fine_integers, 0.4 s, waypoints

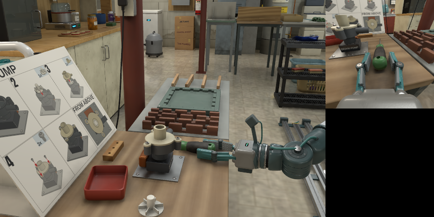R 722 292 16, 98 -17 -6, -17 -98 0, 48. Base. Camera 678 1035 407, 20 -92 -35, -98 -21 0
72230,29199,1565,21960,-1938,20670,4779,0,0,0

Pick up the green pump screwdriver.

72236,29202,1565,21966,-1933,20654,575,3,-61,-1
